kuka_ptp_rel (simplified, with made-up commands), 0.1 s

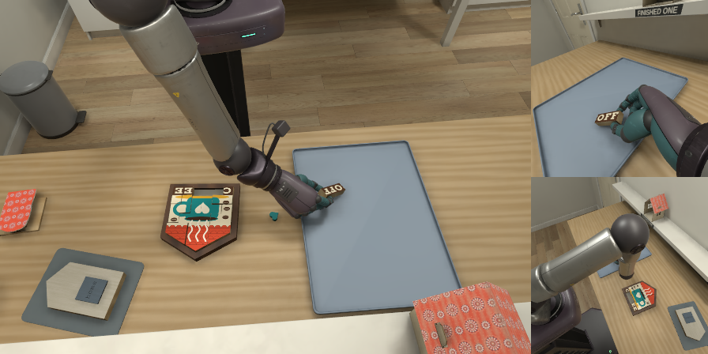R joints 14 71 16 106 -73 -40 56, 462 190 43, -26 65 -72, 93 38 0, 9, tips 15 31 124, 15 64 125, 7 45 63, -10 43 56, -22 42 50. Torso joints 813. Base. Camera 856 9 750, -55 7 -83, 19 98 -4

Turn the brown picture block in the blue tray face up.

PTP_REL {A1 -0.39, A2 0.02, A3 -0.20, A4 0.12, A5 1.52, A6 0.19, A7 -1.89}
GRIP(0.0)
